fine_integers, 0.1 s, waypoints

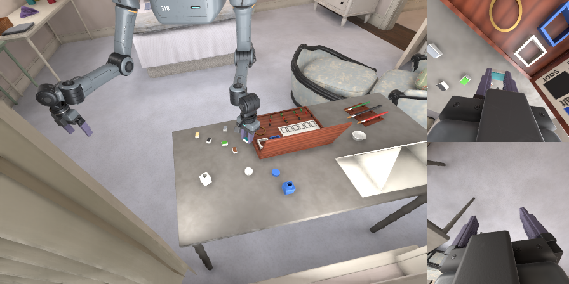R 519 -439 167, 0 0 -100, 0 -100 0, 94. L 347 322 62, 1 0 -100, 55 83 0, 29. Base. Camera 992 375 789, -62 -22 -75, -23 97 -9
51908,-43871,16678,-31406,2,2,9400,34689,32191,6244,9078,30012,29,2875,0,0,0

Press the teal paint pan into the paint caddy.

51916,-43888,16644,-31415,0,0,9400,32112,36826,6644,10419,29703,36,1886,-21,-4,3
